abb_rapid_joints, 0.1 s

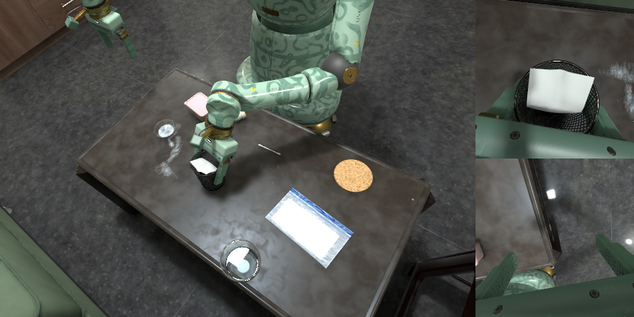R joints 66 70 -52 119 105 -107 78, 505 -345 175, 0 0 -100, 0 -100 0, 110. L joints 50 14 -38 91 36 -88 54, 662 113 63, 49 -8 -87, -17 -98 0, 76. Torso joints 42. Camera 888 472 744, -37 -39 -84, -58 81 -11
T_ROB_R: MoveAbsJ [66.5,69.6,-52.3,119.3,104.6,-106.7,78.4], vmax, fine, tool0;
T_ROB_R: g_MoveTo 110.0;
T_ROB_L: MoveAbsJ [50.2,13.5,-38.0,90.6,36.0,-87.9,54.1], vmax, fine, tool0;
T_ROB_L: g_MoveTo 76.5;
Set_torso [42.1];

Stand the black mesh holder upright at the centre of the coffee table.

T_ROB_L: MoveAbsJ [50.3,13.5,-37.8,91.2,36.3,-88.7,54.2], vmax, fine, tool0;
T_ROB_L: g_MoveTo 74.0;
